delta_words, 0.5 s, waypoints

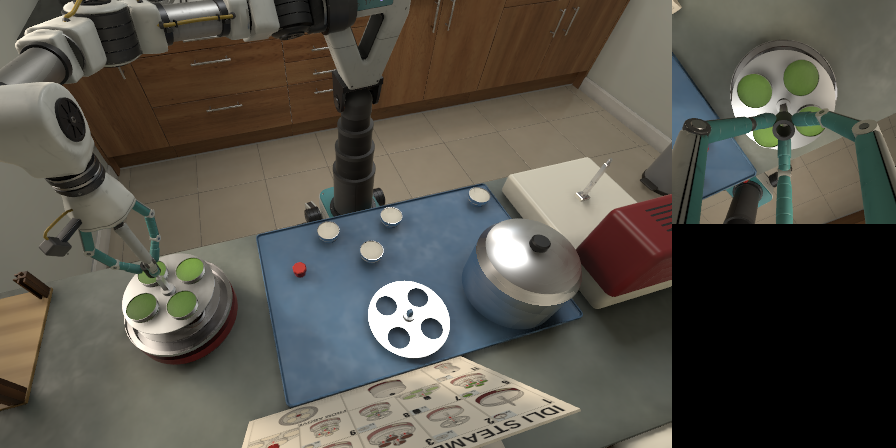R -327 526 324, 0 100 0, -74 0 67, 18, tips 0 -16 199, 14 8 199, -13 8 199. Base. Camera 734, -1 79 62, 100 1 0

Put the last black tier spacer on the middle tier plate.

R down 15 close 15t500508498i489494496m511493496 B500500500
